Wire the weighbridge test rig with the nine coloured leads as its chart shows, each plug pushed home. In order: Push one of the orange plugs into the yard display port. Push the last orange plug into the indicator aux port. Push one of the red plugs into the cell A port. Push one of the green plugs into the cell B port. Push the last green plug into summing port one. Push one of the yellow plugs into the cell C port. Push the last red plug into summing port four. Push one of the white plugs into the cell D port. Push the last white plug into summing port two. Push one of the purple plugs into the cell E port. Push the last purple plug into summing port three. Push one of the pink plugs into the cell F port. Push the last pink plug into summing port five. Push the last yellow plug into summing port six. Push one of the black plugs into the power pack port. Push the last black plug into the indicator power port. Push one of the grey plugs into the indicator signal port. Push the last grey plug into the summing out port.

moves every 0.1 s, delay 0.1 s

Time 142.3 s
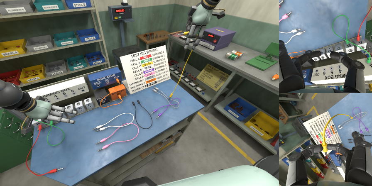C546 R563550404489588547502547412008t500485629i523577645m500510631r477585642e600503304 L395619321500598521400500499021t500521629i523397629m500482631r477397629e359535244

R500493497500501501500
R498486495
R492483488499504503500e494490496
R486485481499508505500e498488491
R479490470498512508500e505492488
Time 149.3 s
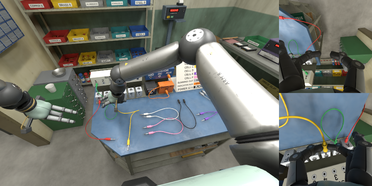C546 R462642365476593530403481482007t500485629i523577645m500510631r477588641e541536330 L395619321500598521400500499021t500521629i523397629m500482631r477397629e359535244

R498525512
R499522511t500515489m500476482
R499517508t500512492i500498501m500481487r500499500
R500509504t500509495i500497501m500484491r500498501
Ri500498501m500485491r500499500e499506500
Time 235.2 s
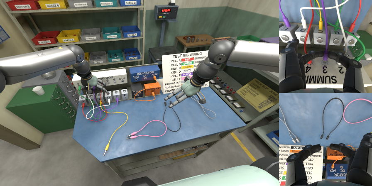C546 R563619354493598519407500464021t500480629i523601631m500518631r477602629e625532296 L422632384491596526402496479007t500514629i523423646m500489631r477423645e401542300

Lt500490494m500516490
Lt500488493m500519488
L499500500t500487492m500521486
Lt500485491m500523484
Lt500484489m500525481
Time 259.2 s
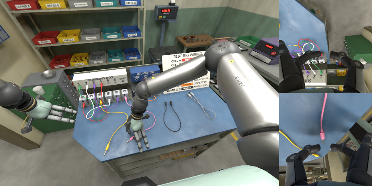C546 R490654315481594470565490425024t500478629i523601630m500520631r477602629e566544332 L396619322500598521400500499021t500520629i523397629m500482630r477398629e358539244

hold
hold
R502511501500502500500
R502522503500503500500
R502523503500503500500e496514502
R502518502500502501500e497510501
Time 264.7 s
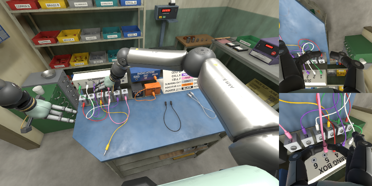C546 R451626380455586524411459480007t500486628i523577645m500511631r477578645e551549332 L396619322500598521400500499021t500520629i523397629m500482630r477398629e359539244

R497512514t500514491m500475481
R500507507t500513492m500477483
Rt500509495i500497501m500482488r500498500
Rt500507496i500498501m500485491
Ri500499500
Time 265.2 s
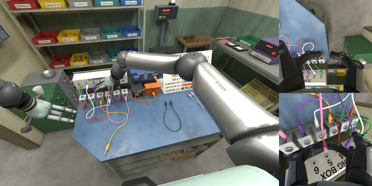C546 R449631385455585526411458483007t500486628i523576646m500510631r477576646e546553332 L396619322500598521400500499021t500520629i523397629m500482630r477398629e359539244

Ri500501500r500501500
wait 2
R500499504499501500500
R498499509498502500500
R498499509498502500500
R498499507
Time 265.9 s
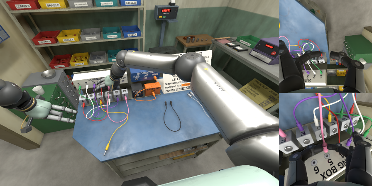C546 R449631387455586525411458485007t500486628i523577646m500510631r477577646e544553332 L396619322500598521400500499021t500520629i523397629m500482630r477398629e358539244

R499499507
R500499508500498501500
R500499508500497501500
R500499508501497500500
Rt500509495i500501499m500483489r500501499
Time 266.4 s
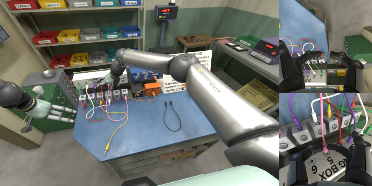C546 R447631392454586523411457484007t500485628i523577646m500510631r477577646e539553331 L396619322500598521400500499021t500520629i523397629m500482630r477398629e358539244

Rt500511494m500481487
R501499500t500513492m500479485
R501498499500500500500t500514491m500477483
Rt500516490m500475481
Rt500517489m500474479
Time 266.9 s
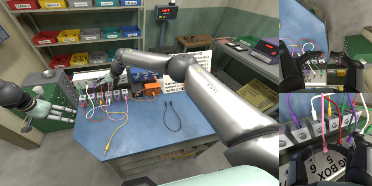C546 R447631393454586523411458482007t500485628i523578645m500510631r477578645e538553330 L396619322500598521400500499021t500520629i523397629m500482630r477398629e359539244

Rt500513492m500479485
Rt500504498m500492496
Rt500499500m500500501
Rm500501500
R502499500t500499500
Rt500499500m500501499
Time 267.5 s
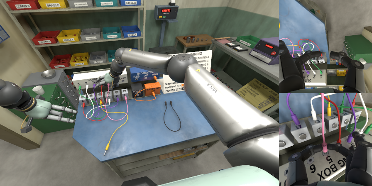C546 R447631393454586523411458482010t500484629i523578645m500511632r477578645e538553330 L396619322500598521400500499021t500520629i523397629m500482630r477398629e359539244

Rt500497500m500503500
Rt500495500m500505500
Rt500495500
Rt500498500m500502500
R502499497500500499500t500501500
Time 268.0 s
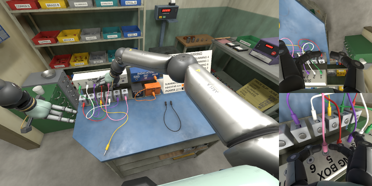C546 R447631393454586523411458482018t500480629i523578645m500515632r477578645e538553330 L396619322500598521400500499021t500520629i523397629m500482630r477398629e359539244

R504499488503501494500t500502500e494491498
R505498481505502489500i500507497m500501499r500507497 Le501498503
R504498485504502492500i500513493r500515492
Ri500514492r500516490
Ri500513491r500514490
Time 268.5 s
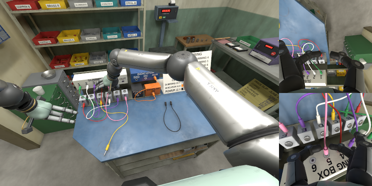C546 R449631388464589528407468482018t500481629i523583642m500516631r477584642e537551330 L396620322500598521400500499021t500520629i523397629m500482630r477398629e359539244

Ri500511492r500511492
Ri500508494r500507495
Ri500505496r500505496
R501498498i500504497
hold
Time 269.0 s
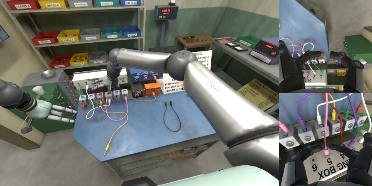C546 R449631388465589528407469482018t500481629i523599632m500517631r477601631e537550330 L396619322500598521400500499021t500520629i523397629m500482630r477398629e359539244

Rt500503500i500503498m500496500r500501499
Rt500505500m500495500
Rm500495500
Rt500504500
Rt500501499i500499501m500496498r500499501
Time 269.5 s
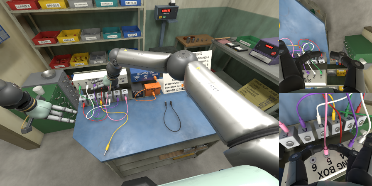C546 R449631388465589528407469482011t500485629i523603629m500513631r477602629e537550330 L396619322500598521400500499021t500520629i523397629m500482630r477398629e359539244

Rt500505497i500496503m500489494r500496504
Rt500501500i500499500m500500501r500501500
Rt500502499i500499501m500496499r500499501
R501499501t500499502i500503498m500506504r500501499
R499499506500499499500m500504502r500502498
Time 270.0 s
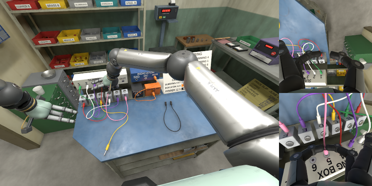C546 R449631388465589528407469482002t500488628i523601630m500507629r477601630e537550330 L396619322500598521400500499021t500520629i523397629m500482630r477398629e359539244

R498499510
R499498511
R499498515
R499498516
R499499512
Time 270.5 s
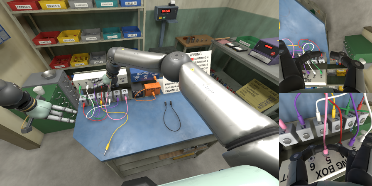C546 R447631393465590528407470482006t500488628i523602629m500511631r477601631e530551329 L396619322500598521400500499021t500520629i523397629m500482630r477398629e358539245

hold
R501498505t500499503
R502498501
R503498499
hold
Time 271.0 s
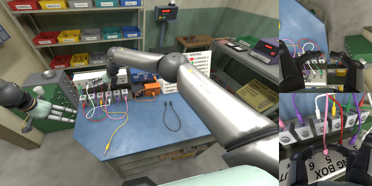C546 R447631394465590528406470482006t500488628i523602629m500511631r477601631e530551329 L396619322500598521400500499021t500520629i523397629m500482630r477398629e359539245

hold
hold
R502496497t500494502m500503500e500495501 L508501497498511503500t500502500m500498500
R503492494t500490502m500507500 L516504496496522506500e507489518
R505485489t500492500 L521506494495530507500e510485522
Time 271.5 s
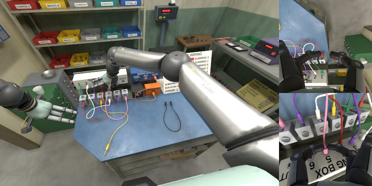C546 R448630393465590528407470482008t500487630i523602629m500512631r477601631e532550329 L397620322500598520400499505021t500520629i523397629m500481630r477398629e359538246

R509479483t500496499 L524506493494534507500
R515475475500500499500 L526507492493538507500
R523475472500499498500t500500499 L526508492493540507500
R536482474500498497500 L526508492492540506500e516491530
R548490478499498496500 L527509492492540505500e521485531
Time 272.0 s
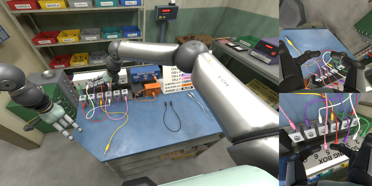C546 R453620383466590528406471481021t500480629i523602629m500518631r477601631e544542331 L409624318497600509425491566024t500522629i523397629m500480630r477398629e365533258

R556496483499498495500 L528508493491541503500e524483531
R560499485499497495500 L527507493491541503500e523489530
R561500486499497495500 L526508492491540502500e523494529
R561500486499497494500 L526509491491540500500e524496528
R561501485499497494500 L525508492490540499500
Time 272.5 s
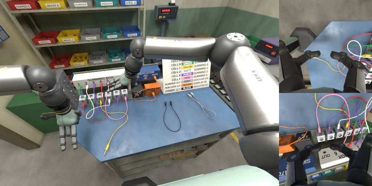C546 R482617373472592527405478477021t500480629i523602629m500518631r477601631e570538330 L422629314492600496493503600024t500522629i523397629m500480630r477398629e376526274

R560501486499497494500 L525508492490540498500
R561501486498497494500e543497484 L526509492490541497500
R561501486498497495500e542497481 L526508493490540496500
R560500486499498495500 L526509492489540495500
R559500485499498494500 L526509492489540494500
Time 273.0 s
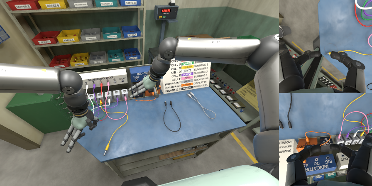C546 R515618365480595523405487472021t500480629i523602629m500518631r477601631e596536322 L436634310489598484564520574024t500522629i523397629m500480630r477398629e390525288

R558500486499497494500 L525508492489539493500e532501520
R558501486499497495500 L524509492489538493500
R557501486499497495500e533499471 L523511492489536492500e528510518
R553500487499498495500e527494472 L520514492490532492500e522515515
R546499489499498495500 L514521493492524494500
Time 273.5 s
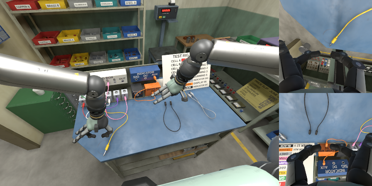C546 R547619358488597521406496467021t500480629i523602629m500518631r477601631e617537306 L449640306485595472598518508024t500522629i523397629m500480630r477398629e405528299

R537499490498498496500 L508527493495515496500
R521500494 L503529494498507497500
L500526496
L498515497
L499505498500500500500
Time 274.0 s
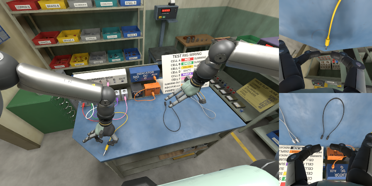C546 R563619354492598519407499464021t500480629i523602629m500518631r477601631e625538297 L453653303483593468597511480024t500522629i523397629m500480630r477398629e412538304

hold
hold
hold
hold
hold
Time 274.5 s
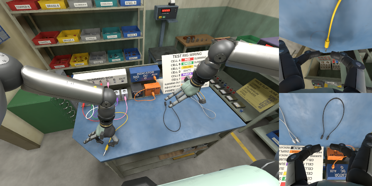C546 R563619354492598519406500465021t500480629i523602629m500518631r477601631e625538297 L454655303483593468597511480024t500522629i523397629m500480630r477398629e413539305

hold
R499498498 L499499499
R498498498 L498499499
L497500499
hold
hold
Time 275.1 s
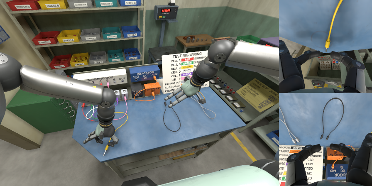C546 R563619354492598519406500465021t500480629i523602629m500518631r477601631e625538297 L453655303483593468597511480024t500522629i523397629m500480630r477398629e413539305

hold
L499511499500501500500
L498521500500503500500
L498523501
L499519501501501500500e502517503
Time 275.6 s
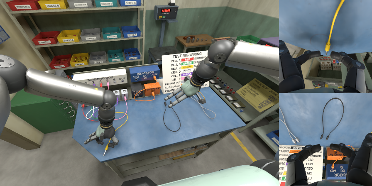C546 R563619354492598519406500465021t500480629i523602629m500518631r477601631e625538297 L453659303482593468597511478024t500522629i523397629m500480630r477398629e414542306

L499515499e500518501
L499511499e499516500
L498507499e498511500
Le500505501
hold
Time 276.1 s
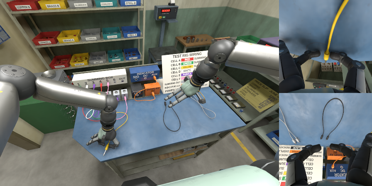C546 R562619354492598519406500465021t500480629i523602629m500518631r477601631e625538298 L453666304483593469597510477022t500520626i523397629m500480630r477398629e413549307

L497505500500500501500t500503504
Lt500501504m500501500
Lt500498503m500505500
hold
Lt500498503m500505500
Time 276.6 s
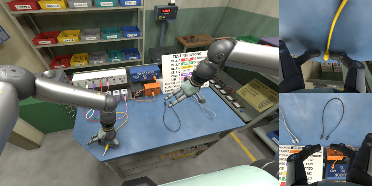C546 R562619354492598519406500465021t500480629i523602629m500518631r477601631e625538298 L453666304483594469597510477021t500519626i523397629m500481630r477398629e413549306

Lm500504500
Lm500504501
L496504499t500499503m500504501
Lt500499503m500504501
Lt500500501m500504498
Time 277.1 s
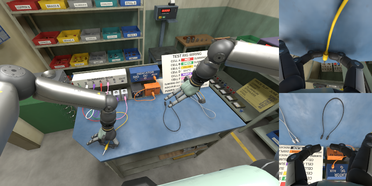C546 R562619354492598519406500465021t500480629i523602629m500518631r477601631e625538298 L453666304483594469597510477012t500516626i523397629m500487630r477398629e413549306

Lt500494498i500503503m500513492r500503503
Lt500489495i500506505m500521485r500505504
Lt500487494i500508506m500523483r500506505
L497502499t500486494i500506505m500523484r500506505
L497495499i500506505r500506505
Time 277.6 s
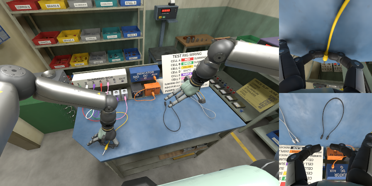C546 R562619354492598519406500465021t500480629i523602629m500518631r477601631e625538298 L453666304483593469597510477008t500515625i523401632m500490629r477402633e413549306

L498486499i500506505r500507505
L499473498i500507505m500522485r500507504
L499462498t500491495i500507505m500517489r500507504
L500455500501497501500t500494498i500506504m500512493r500507504
L500455504502494502500t500493497m500514492r500507504
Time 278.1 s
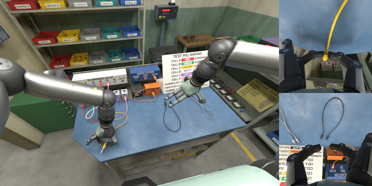C546 R563619354492598519406500465021t500480629i523602629m500518631r477601631e625538297 L452655304482593469597511477007t500514627i523410639m500489630r477412640e411541304

L501463511505486504500t500491496i500501500m500516490r500507504
L501475517508478507500t500489494m500518488r500507503e505475496
L502484522510471508500t500488493i500501500m500521486e511481499
L503490525512467509500t500487491i500504502m500523483e507493501
L503493526513464508500t500486491i500506503m500524482e505500502
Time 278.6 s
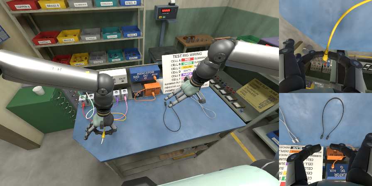C546 R563619354492598519406500465021t500480629i523602629m500518631r477601631e625538297 L454638312482595475597521512007t500515627i523413641m500490630r477422645e411528301

L503493528514463507500t500484490m500526481e510493501
L502494528514463507500i500505502e511491501
L503494527514463506500
L504494527514463504500i500503501
L503494527514462503500
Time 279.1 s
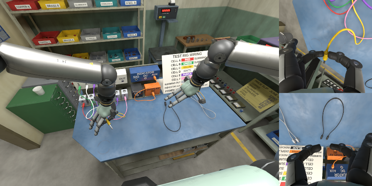C546 R563619354492598519406500465021t500480629i523602629m500518631r477601631e625538297 L455635327482598488563521575007t500514628i523421644m500490631r477423645e415526302

L502494527514462503500e510496502
L503493527514462502500e513494502
L504493527514462500500e508501503
L503494527513463499500
L502494527514463498500
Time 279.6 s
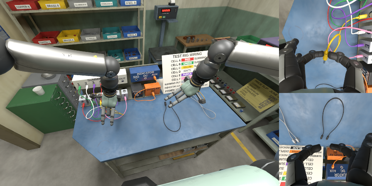C546 R563619354492598519406500465021t500480629i523602629m500518631r477601631e625538297 L458632343482598501496498600007t500514628i523422645m500490631r477423645e418526303

L502494527514462498500e511501503
L503494527514462497500e512498502
L504493527514463495500e509503503
L503493526514463494500
L502493527514463493500
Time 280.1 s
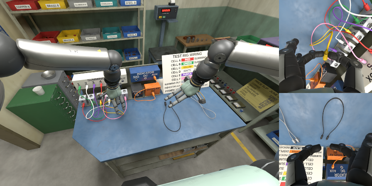C546 R563619354492598519406500465021t500480629i523602629m500518631r477601631e625538297 L460629359482597514432478570007t500514628i523422645m500490631r477423645e422527304

L502494528514463492500
L502495527513464492500
L503496527513467491500
L502499526512471492500
L499505523508479494500
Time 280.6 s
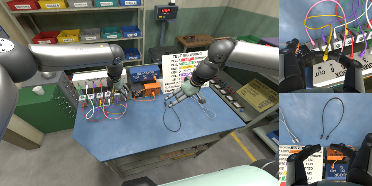C546 R563619354492598519406500465021t500480629i523602629m500518631r477601631e625538297 L461626375483595527402481505007t500514628i523422645m500490631r477423645e424533307

L498511520505488496500
L497514517503494498500t500485490i500501501m500524484
L497513514t500488493i500503501m500519489r500502501
L498507507t500492495i500504502m500513493r500503502
Li500502501m500512493r500502501
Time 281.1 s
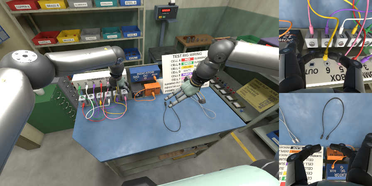C546 R563619354492598519406500465021t500480629i523602629m500518631r477601631e625538297 L461632387482593531403488481007t500514628i523423645m500490631r477423645e430541309

Li500499500r500500501
Lr500499499
hold
hold
L494499502500498500500
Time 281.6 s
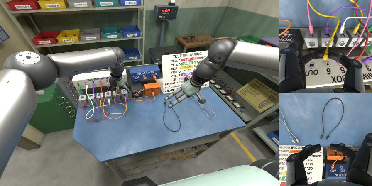C546 R563619354492598519406500465021t500480629i523602629m500518631r477601631e625538297 L461632387482593531403488481007t500514628i523424646m500489631r477424646e431541309

L490498504499496499500
L490498505499496499500
L494498506500497500500
L496499507500499500500
L497499508500501500500
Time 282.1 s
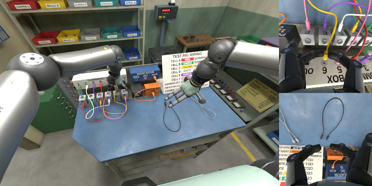C546 R563619354492598519406500465021t500480629i523602629m500518631r477601631e625538297 L457632390481594529404488476007t500514628i523423646m500489631r477424645e433542309

L497499508500502500500
L497499508501502500500t500491495i500499499m500514492r500499500
Lt500490494m500517491
Lt500488492m500519488r500499500
Lt500486491m500521486
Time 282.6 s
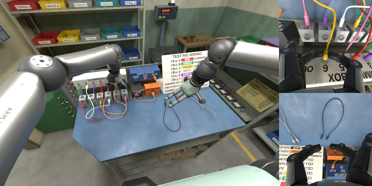C546 R563619354492598519406500465021t500480629i523602629m500518631r477601631e625538298 L456632394482594530403488478007t500514628i523423645m500489631r477423645e436544310

Lt500485490m500523484
Lt500484489m500525482
hold
Lt500487492m500520487
Lt500496498m500508497
Lt500501500m500501500
Lm500499500
L498500500t500501500
Lt500501500m500499500
Lt500503500i500498499m500497500r500498499
Lt500505500m500496499
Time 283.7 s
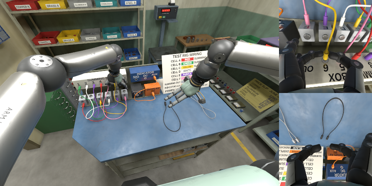C546 R562619354492598519406500465021t500480629i523602629m500518631r477601631e625538297 L456632394482594530403488479011t500516628i523423645m500488631r477422645e436544310

Lm500496499r500498499
Lt500502500m500498500
L499499497500500499500t500499500
L502498490502500494500t500498500
L504496484504501489500t500498500e459491494
